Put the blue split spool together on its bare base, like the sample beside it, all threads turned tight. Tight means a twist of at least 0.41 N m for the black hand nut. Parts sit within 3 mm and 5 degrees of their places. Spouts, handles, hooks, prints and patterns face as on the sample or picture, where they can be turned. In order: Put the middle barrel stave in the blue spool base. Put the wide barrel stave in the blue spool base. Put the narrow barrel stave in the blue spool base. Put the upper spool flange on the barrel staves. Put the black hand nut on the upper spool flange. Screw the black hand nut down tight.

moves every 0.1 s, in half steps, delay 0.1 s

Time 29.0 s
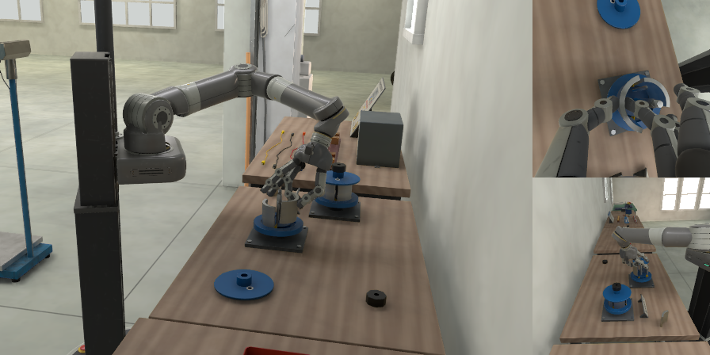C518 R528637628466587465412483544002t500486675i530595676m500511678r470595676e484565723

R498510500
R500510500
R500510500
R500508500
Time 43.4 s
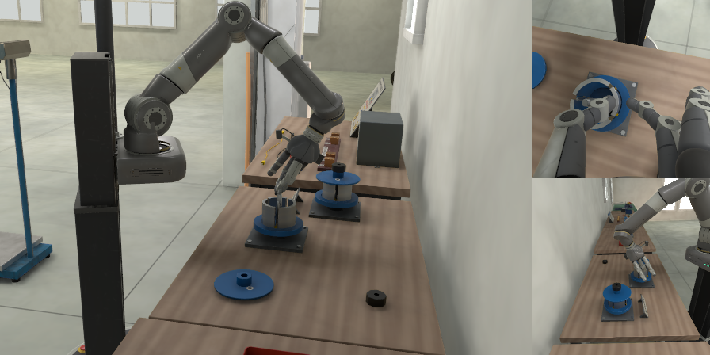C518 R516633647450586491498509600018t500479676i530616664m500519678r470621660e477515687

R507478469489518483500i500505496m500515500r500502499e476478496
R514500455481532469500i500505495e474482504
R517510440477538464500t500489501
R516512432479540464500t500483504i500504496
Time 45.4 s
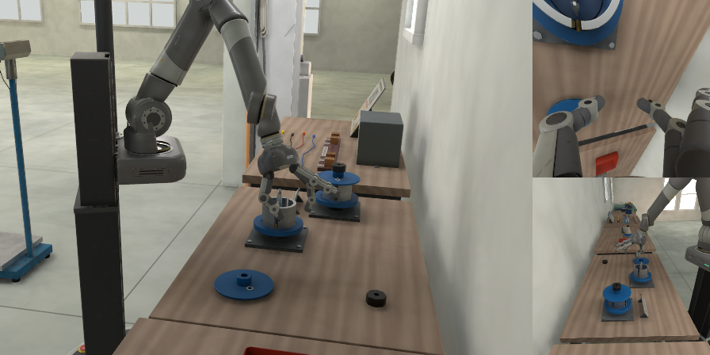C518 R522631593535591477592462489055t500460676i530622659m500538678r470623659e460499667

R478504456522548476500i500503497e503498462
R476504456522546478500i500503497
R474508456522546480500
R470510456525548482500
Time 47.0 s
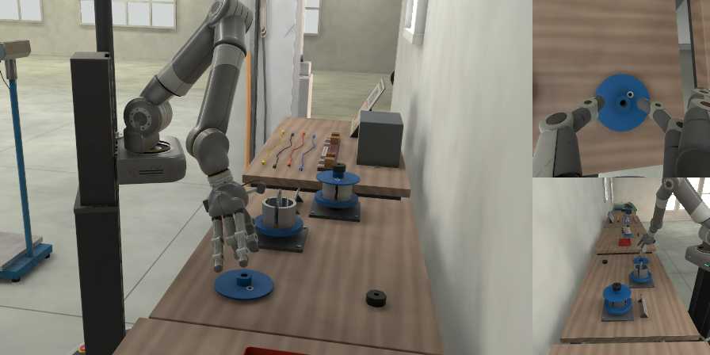C518 R493647559537591483469495405055t500460676i530618663m500538678r470623659e477512638

R495514492i500505496
Ri500505496
hold
hold
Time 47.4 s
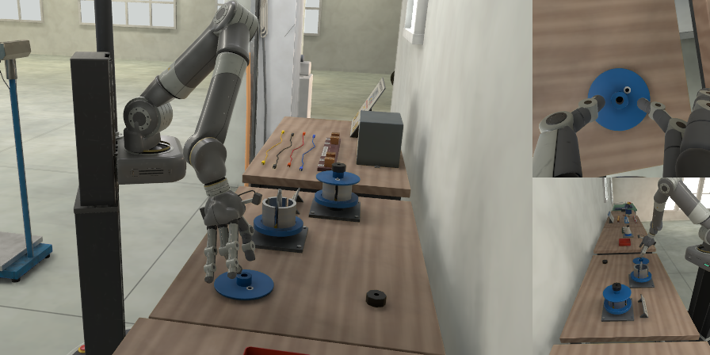C518 R491651557536592484464497407055t500460676i530623659m500538678r470623659e479515634

R500500500i500502498
hold
R500506500
R500514500
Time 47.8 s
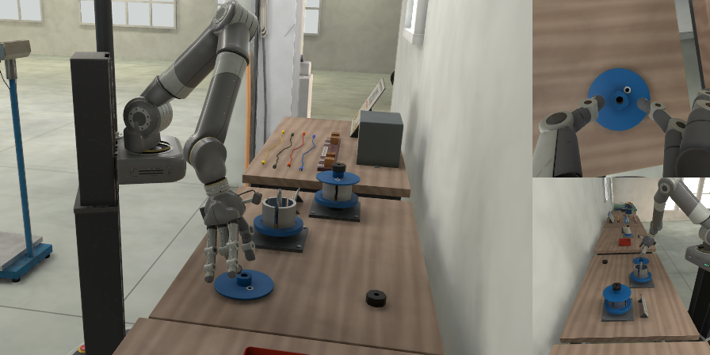C518 R491651557536592484465497407055t500460676i530623659m500538678r470623659e479515635

R502526500
R502534500
R500532500
R500528500t500504500i500502498m500496500r500502498
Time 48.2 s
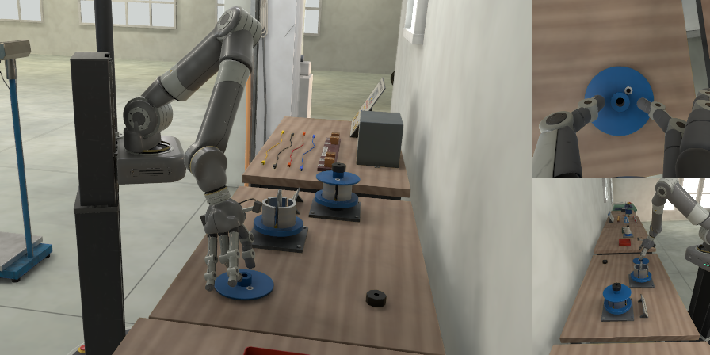C518 R491658557535592484465497407055t500460676i530623659m500538678r470623659e482519632

R500520500498500498500t500505499i500501499m500492499r500501499
R500512500t500503500i500502498m500497500r500502498
Rt500506499i500501499m500491498r500501499
Rt500501500i500503497m500501500r500503497
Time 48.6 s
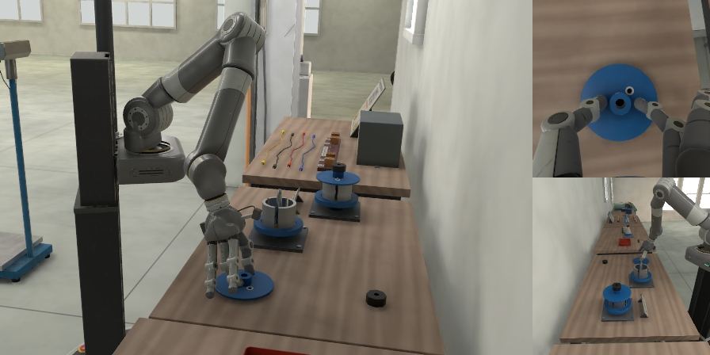C518 R491661557536592483465497406046t500464676i530622659m500533678r470622659e485522630

Rt500503501i500503497m500498501r500503497
R500500500t500504500m500498501
Rt500504500
Rt500505500m500495500
Rt500505500m500495500
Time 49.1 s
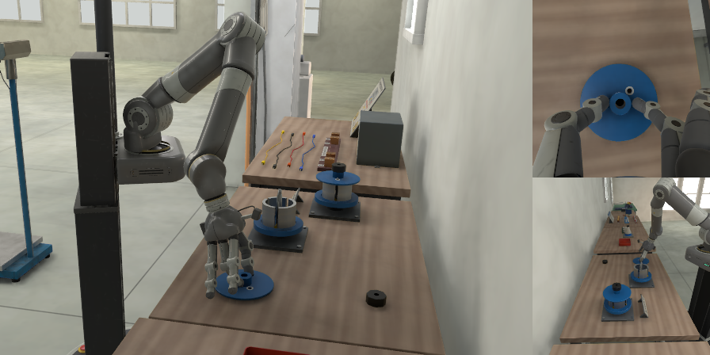C518 R491661557536592483465497407038t500468676i530621660m500529678r470621660e485522630

Rt500499500m500495500
Rt500506498i500502498m500489497r500502498
Rt500515495i500498501m500478491r500498501
Rt500522492i500495504m500470487r500495504
Ri500493505r500493505
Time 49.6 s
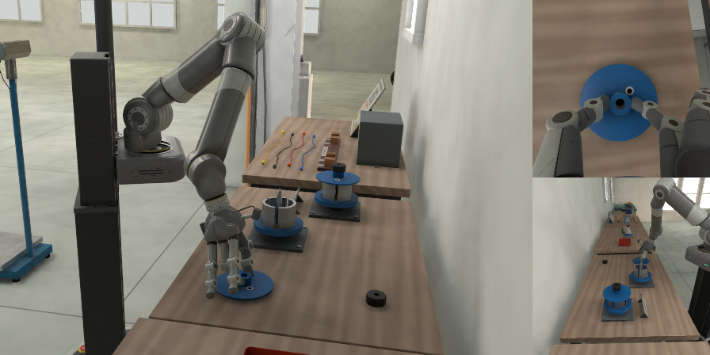C518 R491661557536592483465497407032t500470676i530619662m500525678r470619662e485522630

Rt500522493i500495504m500470488r500495504
Ri500497502r500497502
hold
R500498500i500499500m500470487r500499500
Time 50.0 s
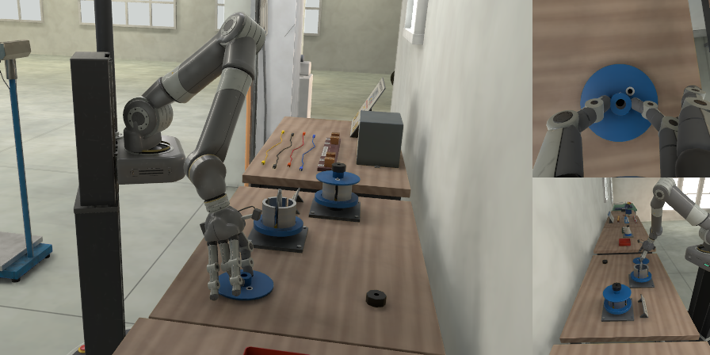C518 R491662557536592483465497407030t500471675i530609670m500525678r470609670e485522630

R500490500
R500478502
R501452510e481466532
R506428520500502500500
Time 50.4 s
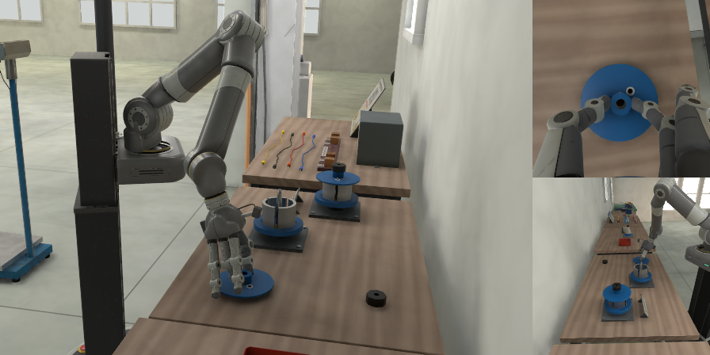C518 R491659557536592483465497407030t500471675i530602674m500525678r470602674e483521631

R511414535500508500500
R514412549500514502500
R515422553500514502500
R517438553502514500500e436452570
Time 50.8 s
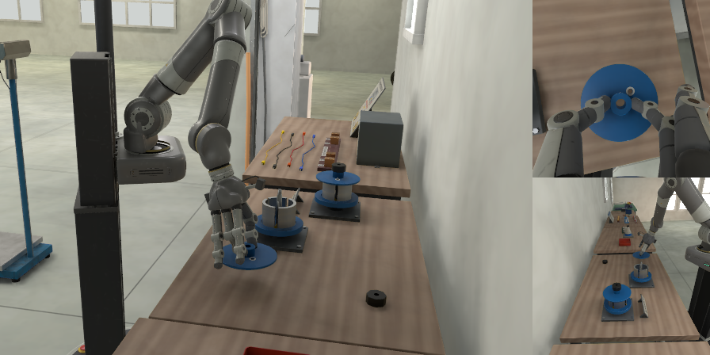C518 R493642564535592481459496409030t500471675i530602674m500525678r470602674e473507646

R516452549502514500500e441462561
R514460545500512500500
R514464545500512500500
R514468545500512500500
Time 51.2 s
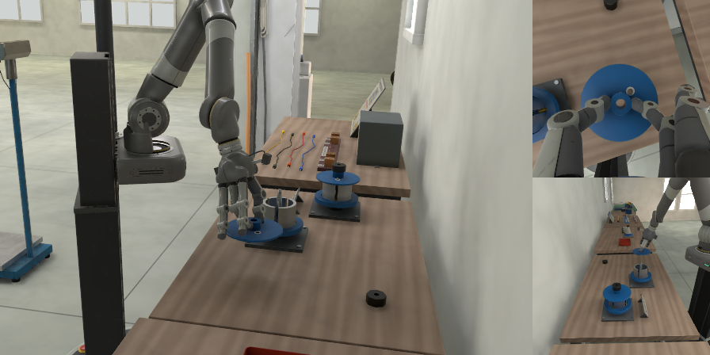C518 R497630575533592477450497414030t500471675i530602674m500525678r470602674e460498661

R514470545500510502500
R516472547500512502500
R516474551500514500500
R517474557500514500500
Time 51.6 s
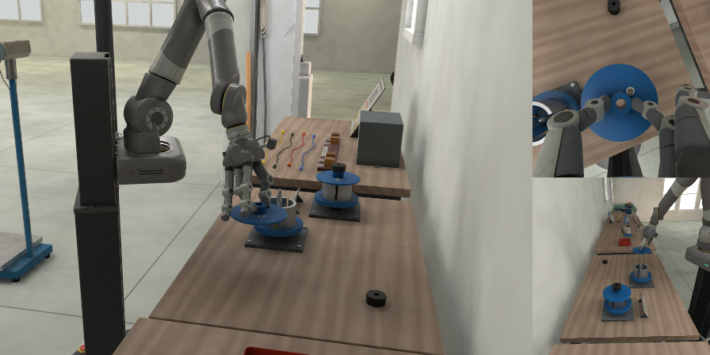C518 R500623585530592474442496419030t500471675i530602674m500525678r470602674e456498677

R520472565500516500500
R524472574500520500500
R527474586500522500500
R530476594500524500500
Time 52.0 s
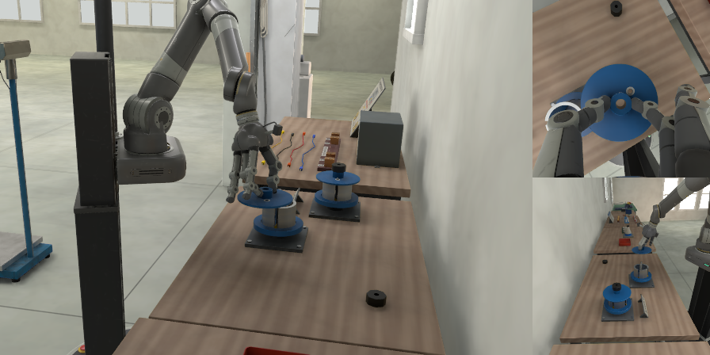C518 R504617600527592470431496427030t500471675i530602674m500525678r470602674e455507702

R533484602502526500500
R533494608502528502500
R530514598500526502500e471582579
R525532582500520502500
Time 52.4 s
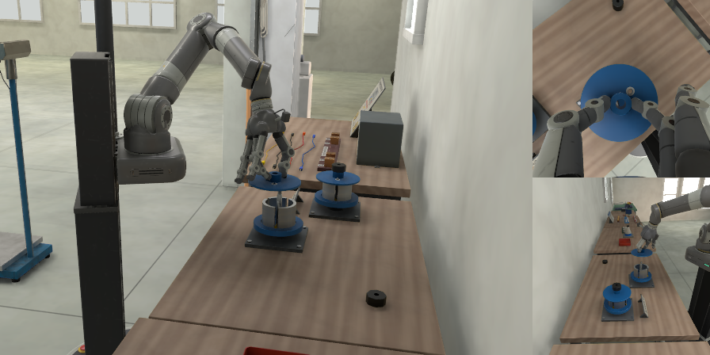C518 R511613622520592465418497443030t500471675i530602674m500525678r470602674e449529730

R516534547502510500500
R505526516
R500514500
hold
